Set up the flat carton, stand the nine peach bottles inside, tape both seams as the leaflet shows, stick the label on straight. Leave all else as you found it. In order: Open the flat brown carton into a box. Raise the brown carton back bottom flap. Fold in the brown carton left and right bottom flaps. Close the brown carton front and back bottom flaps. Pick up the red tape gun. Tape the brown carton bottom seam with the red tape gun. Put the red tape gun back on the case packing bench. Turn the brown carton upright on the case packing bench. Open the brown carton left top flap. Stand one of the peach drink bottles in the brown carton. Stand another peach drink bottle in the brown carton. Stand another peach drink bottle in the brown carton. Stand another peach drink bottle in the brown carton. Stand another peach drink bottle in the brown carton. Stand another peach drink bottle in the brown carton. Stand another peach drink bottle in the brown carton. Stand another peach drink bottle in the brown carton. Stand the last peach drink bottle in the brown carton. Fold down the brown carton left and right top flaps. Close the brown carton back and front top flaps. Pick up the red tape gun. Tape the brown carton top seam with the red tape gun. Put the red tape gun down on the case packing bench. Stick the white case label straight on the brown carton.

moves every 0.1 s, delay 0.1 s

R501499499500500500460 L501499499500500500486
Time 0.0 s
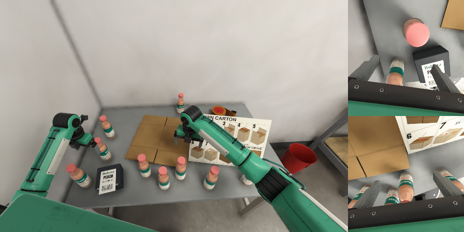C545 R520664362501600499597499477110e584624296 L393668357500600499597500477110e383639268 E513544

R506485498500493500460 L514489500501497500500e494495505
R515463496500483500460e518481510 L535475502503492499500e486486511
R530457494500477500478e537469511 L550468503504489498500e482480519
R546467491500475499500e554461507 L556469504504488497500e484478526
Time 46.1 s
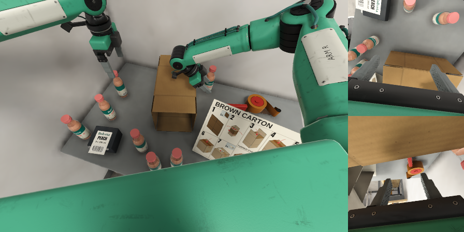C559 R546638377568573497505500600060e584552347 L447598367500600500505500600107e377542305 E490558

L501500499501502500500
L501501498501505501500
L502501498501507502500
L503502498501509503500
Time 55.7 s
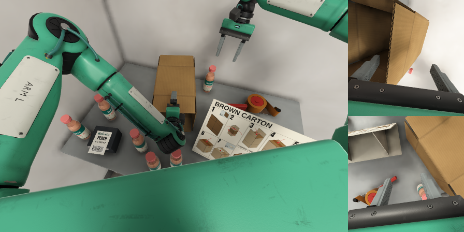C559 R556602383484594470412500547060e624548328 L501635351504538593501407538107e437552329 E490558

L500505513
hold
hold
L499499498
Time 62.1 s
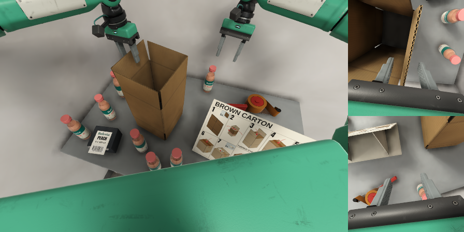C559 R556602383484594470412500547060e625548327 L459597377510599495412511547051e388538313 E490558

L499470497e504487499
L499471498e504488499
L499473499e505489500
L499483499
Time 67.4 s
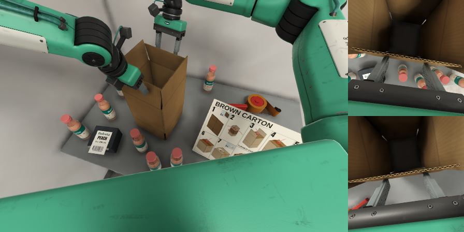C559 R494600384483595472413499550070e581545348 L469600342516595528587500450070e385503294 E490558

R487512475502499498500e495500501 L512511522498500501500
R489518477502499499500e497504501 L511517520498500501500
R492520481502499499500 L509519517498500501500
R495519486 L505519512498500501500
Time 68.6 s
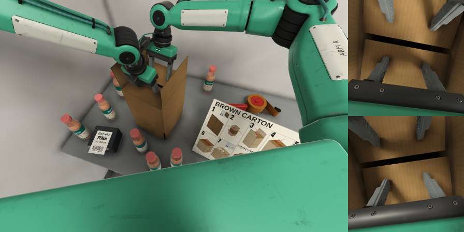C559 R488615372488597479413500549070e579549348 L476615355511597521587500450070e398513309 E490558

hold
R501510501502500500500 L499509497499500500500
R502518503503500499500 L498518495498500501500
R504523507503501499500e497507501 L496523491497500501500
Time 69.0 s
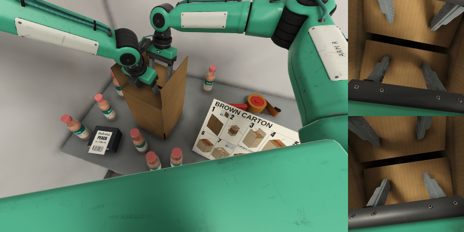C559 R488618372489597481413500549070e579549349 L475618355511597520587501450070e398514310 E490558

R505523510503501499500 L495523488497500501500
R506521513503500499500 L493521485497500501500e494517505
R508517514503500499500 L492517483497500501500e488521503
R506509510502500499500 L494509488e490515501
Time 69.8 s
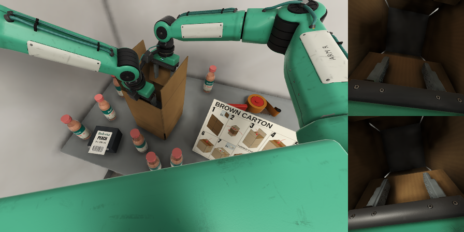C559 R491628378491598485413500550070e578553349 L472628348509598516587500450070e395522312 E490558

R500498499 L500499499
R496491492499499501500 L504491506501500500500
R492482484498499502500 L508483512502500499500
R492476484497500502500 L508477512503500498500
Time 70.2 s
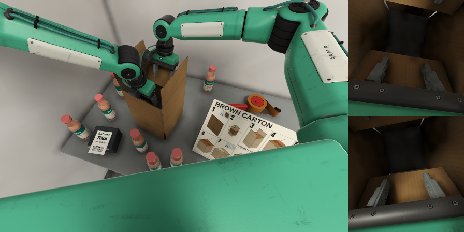C559 R490626376490598483413500550070e579553348 L474626350509598517587500450070e396522312 E490558

R494474488497500501500 L506474509503500498500
R497474493497500501500 L503474505503500498500e497489493
R499473497498500502500e500489499 L501473500503500498500e496486491
R502464502498500501500e500484498 L498465496e492484487
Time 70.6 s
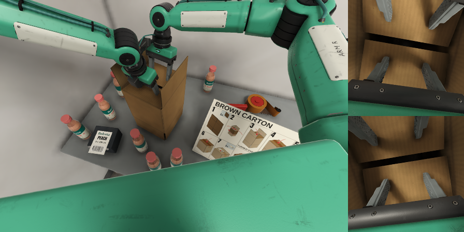C559 R487615372488597479413500550070e579549348 L476615354512597521587500450070e395517310 E490558

R503455504499502501500e500481498 L497455493501500500500e489481483
R502446503501513500500e504474495 L497445494e490479481
R504442500502525498500e508468493 L499440497500502500500e492481482
R512444495502530498500e518466489 L502442501499514501500e493491489
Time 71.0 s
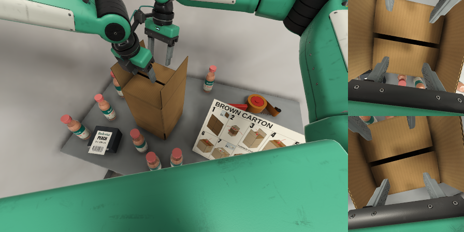C559 R488594374485597481421500562070e582539346 L475594352513597522586500450070e391508302 E490558

R523450491502531499500e529469484 L504446505497527502500e495501497
R535457487502531500500e541474479 L505449510497533502500e500506504
R543463484501531501500e547479475 L504453514498534501500e504508509
R546466482501531502500e549483472 L495468522498534500500e503516513
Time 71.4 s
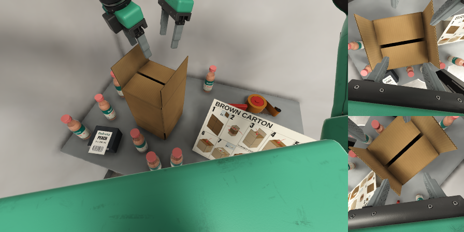C559 R500573369480598494459497591070e595525339 L476570356518598513560499420070e388506299 E490558

R544469479500531503500e547487469 L482486529498534499500e500525516
R536482473500531504500e544493470 L472508530499533498500e495533516
R525500467499531504500e537499473 L467523527500533497500e492537515
R504522467499531505500e520502486 L466530525501533496500e493538513
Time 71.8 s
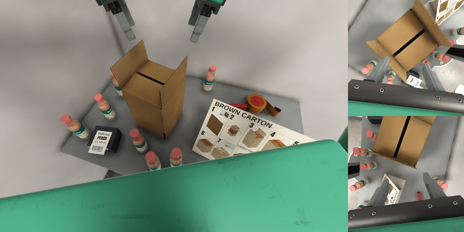C559 R517563359474596506506495600070e616519325 L467567368523597499512496401070e387515304 E490558

R486539471499530506500e503503499 L467532524501533494500e496537513
R480549477498524506500e493506509 L470535521501533493500e499537513
R483553482498517505500e490511514 L476541517502530493500e502537513
R490555489499509503500e490517515 L487549510502520496500e501534510
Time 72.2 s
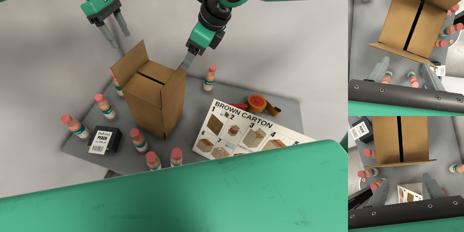C559 R513582348471594516545499589070e621520323 L454582378529595486463498407070e385532309 E490558

R497553494e492521514 L495553503501509498500e501530507
R500532497 L499533499
R500510497 L500509498
L501498498501500501500
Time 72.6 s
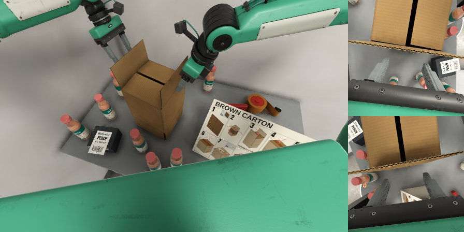C559 R511599346470594517550500587070e618526327 L452599380530594482450500413070e384543311 E490558

L500498498
hold
hold
hold
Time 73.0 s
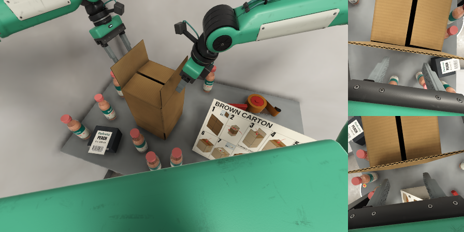C559 R511599346470594517550500587070e617527328 L452599380529594483450500413070e384543311 E490558

R499499499
hold
L499499498
hold
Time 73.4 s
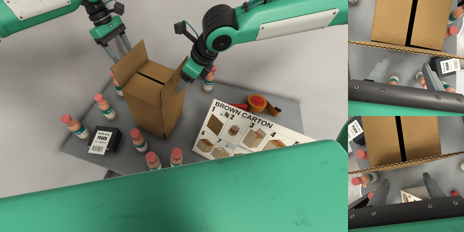C559 R511599346470594517550500587070e617527328 L452599380529594483450500413070e384543311 E490558

R500499499
R494499502 L507499495
R483499509 L518499489
R475500513 L524501485500500499500
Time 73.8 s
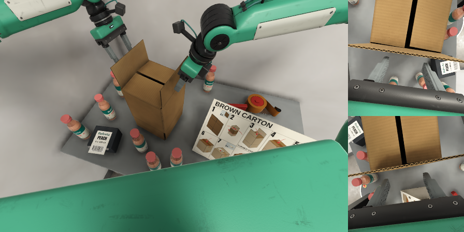C559 R509599347470594517550500587070e616527329 L454599379529594483450500413070e384543311 E490558

R475503513501500501500 L523503485499500498500
R477507511501500502500 L522507486e506502504
R479511510501500502500 L521511486499501498500
R480514511502500503500e481507512 L523515485
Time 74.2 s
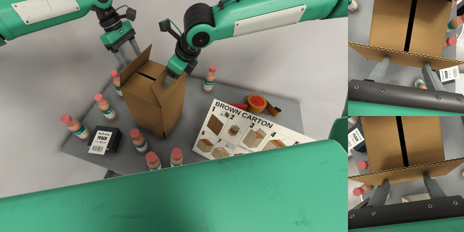C559 R500601352471594517550500587070e607527335 L462600375530594484451501413070e385543312 E490558

R477520514e480510513 L528525484497501497500
R499501503500500500500 L499502503500500500500
hold
hold
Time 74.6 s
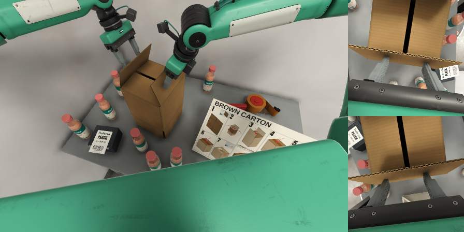C559 R500602353473595516550500587070e605527336 L460600376527595485451501413070e386542313 E490558

hold
hold
L503499495
hold
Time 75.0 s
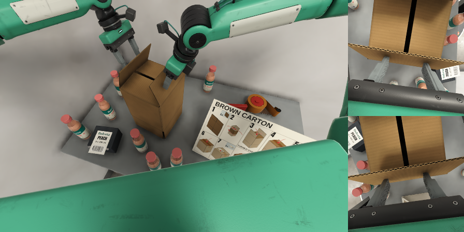C559 R500602352472595517550499587070e605527336 L461600375528595485451501413070e385543312 E490558

hold
R506495495501500502520 L493499502498500498500
R513485489 L486496504497501497500
R512471491498500497500 L489495502
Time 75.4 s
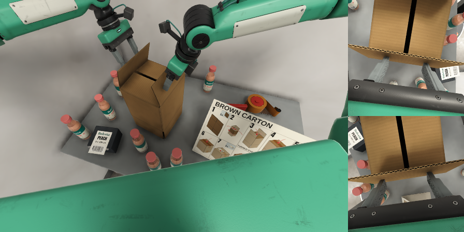C559 R502601351471594517550500587090e606527334 L459600376530594483451500413070e385543311 E490558

R505460495494500491500
R491460502493499487500e469473505
R479468510492500486500e453475511
R469483516492500486500e442485516
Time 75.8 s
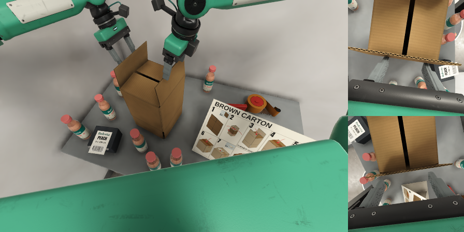C559 R501586351484598509550500587090e603519333 L457599376531593482450500413070e383544312 E490558

R466495517493500487500e440495517
R478500510496500492500e461500510
hold
hold
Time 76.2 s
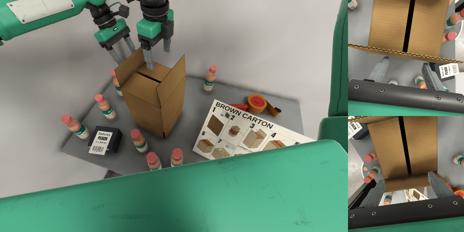C559 R491583357499600500550500587090e582514338 L457600376531593482450500413070e385544311 E490558

hold
hold
R499500500
R500512503 L499501502
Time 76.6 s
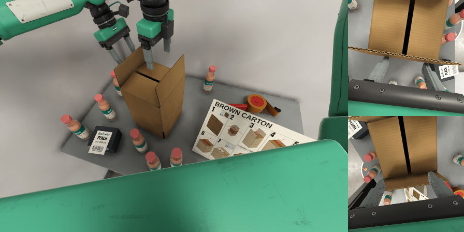C559 R490583357499600501550500587090e581514338 L457599376531593482450500413070e384544311 E490558

R502532505500501499500 L501501506501501501500
R503545505e495522511 L502500506
R502546503e494522510 L501500503
R501541499e495522509
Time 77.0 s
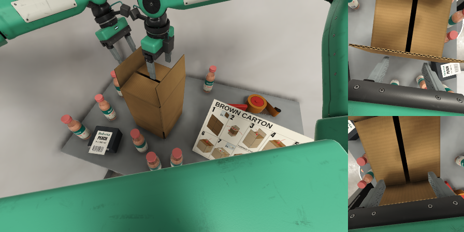C559 R491598359500600500550500586090e580520341 L457600378530594482449500414070e386544312 E490558

R500535497500500500500e496518507 L500499498
R500527498e494515506
R500520499e497511504
R501515500
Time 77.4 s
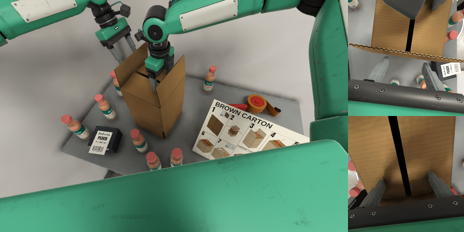C559 R491612359500600500550500586090e578527344 L457600379530594483449500414070e386544312 E490558

R501512500
R501508499
hold
hold
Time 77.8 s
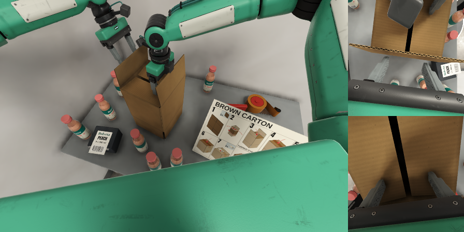C559 R491617359500600500550500586091e578530345 L457600379530594483449500414070e386544313 E490558

hold
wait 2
L502499498
hold
hold
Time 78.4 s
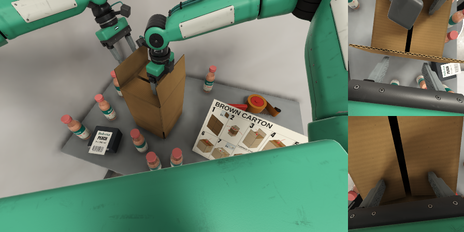C559 R491617359500600500550500586091e578530345 L457600378530594483449500414070e386544312 E490558

hold
L506499496
L511500493e505498503
L515503490e505499503
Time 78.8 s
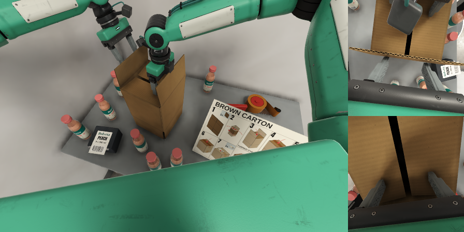C559 R491617359500600500550500586091e578530345 L459600377530594483449500414070e386544313 E490558

R500500499 L518505489499500499500e505502503
L519510489499500498500
L517514489499500498500
L516515489
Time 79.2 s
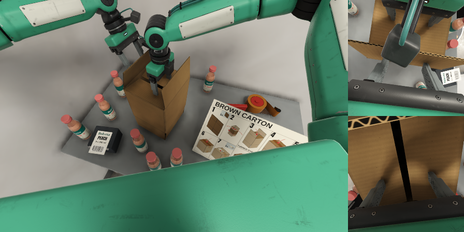C559 R491617359500600500550500586090e577530345 L466604374531593482450500414070e387544313 E490558

L515515490499500499500
L517513489499500499500
L518511489499500498500
L513512492
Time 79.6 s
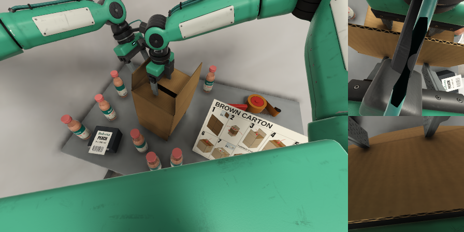C559 R491617359500600500550500586090e578530345 L471609370532593481450500414070e389548315 E490558

L506513495
L502508498
hold
hold
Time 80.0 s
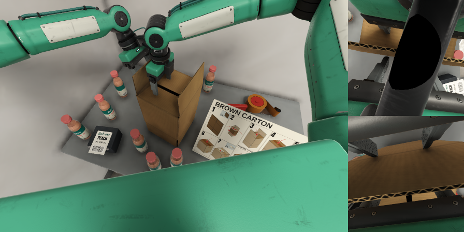C559 R491617359500600500550500586090e577530345 L474614368533592481450500414070e389551315 E490558

hold
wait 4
R500477499501500503480
R499454500503500506500e515482492
R500445500504500507500e517476489 L500499498
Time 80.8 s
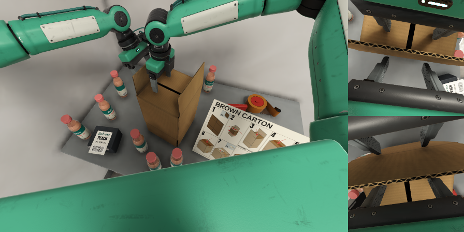C559 R491610359497600501551500586076e579529344 L474614368534592480450500414070e389551315 E490558

R501447498504500506500e517479489
R507452494504500506500e522483487
R516460490504500507500e531487485
R529475483504500507500e543494482
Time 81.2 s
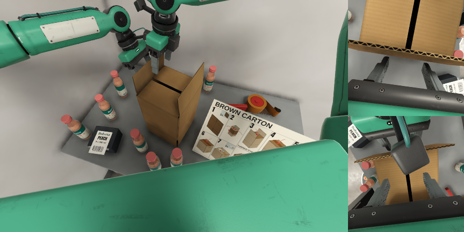C559 R493588358487599508550500586070e589518339 L474614369534592481450500414070e389551315 E490558

R539491477503500506500
R540507476503500506500
R533519480504500507500
R516533490503500506500
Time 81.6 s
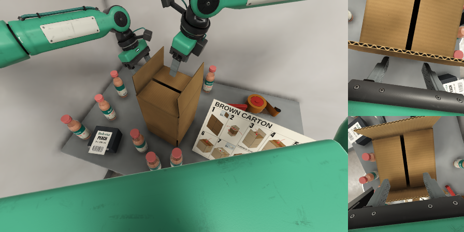C559 R508587349477596514551500586070e609519330 L474614369534592481450500414070e389551315 E490558

R497541500503500505500e503522507
R481529509502500503500e485513515
R473510514501500502500e475503516
R473503513
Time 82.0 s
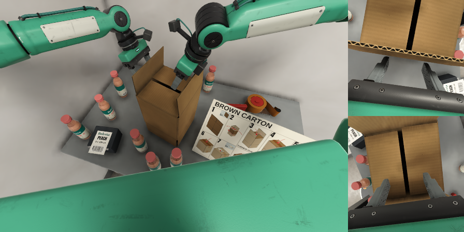C559 R507600349471594517551500586070e613527331 L474614369534592480450500414070e388551315 E490558

R478505510501500501500
R482509508
R485512508501500502500
R486514508
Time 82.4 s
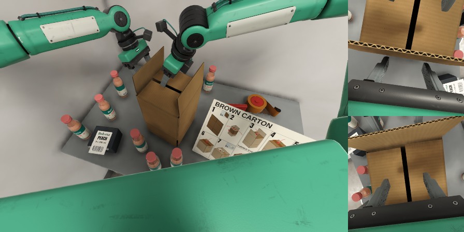C559 R496604356469593518551500586070e604528336 L474614369534592481450500414070e389551315 E490558

R486514507501500501500
R484512507501500501500
R484510507501500502500
R490511505e488507506
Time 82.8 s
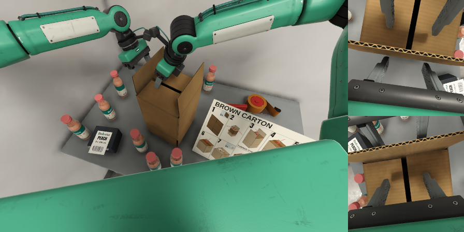C559 R491609359468593519551500586070e597532340 L474614369534592481450500414070e389551315 E490558

R497511501
R500507499
hold
hold
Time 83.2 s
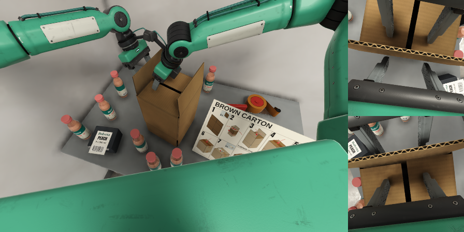C559 R488614361467593519551500586070e594534342 L474614369534592481450500414070e389551315 E490558

hold
R501500498498500495540 L495494503
R502498497494500489500 L489486506e498493498
R502496497492500486500 L486470506501500502500e500481498
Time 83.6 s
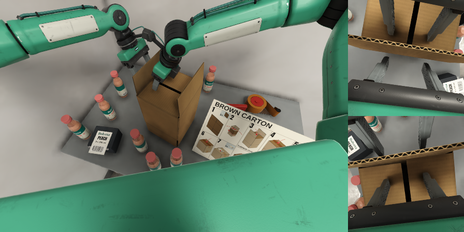C559 R488614360473595516550500586081e592533342 L472612370534592481450500414070e388551315 E490558

R503494497492500485500 L488459504503500504500
R504493496492500485500 L494470501502500504500
R503494496492500486500 L499489499
R502497498495500492500 L501499499500500500500
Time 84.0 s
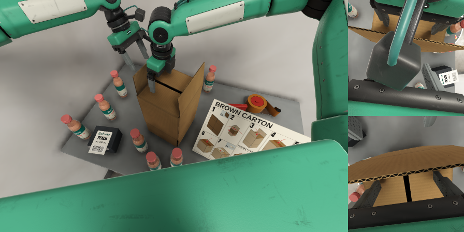C559 R490611360495600503550500586110e582529344 L469600372529594483450500414070e388542314 E490558

hold
hold
hold
hold
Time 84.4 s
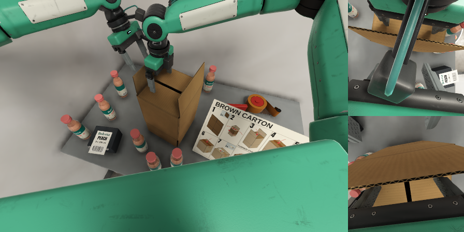C559 R490611359500600500550500586110e579528344 L469600372530594483450500414070e388542313 E490558

hold
R500499498
R501499498e497498500
hold
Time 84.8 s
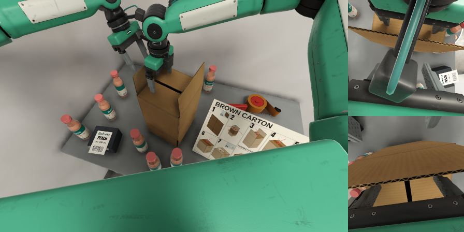C559 R490611359499600500551500586110e579528344 L469600372530594483450500413070e388542313 E490558

hold
hold
hold
R500509499
R500519499 L500499499
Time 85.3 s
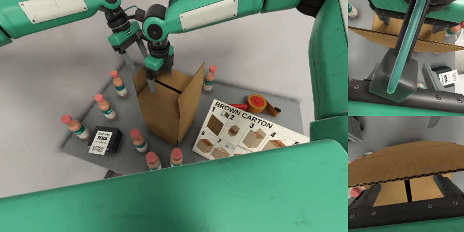C559 R490611359500600500550500586110e578528344 L469600372530594483450500414070e388542314 E490558

R500523499
R501524499
R501526499
R501526499e493513504
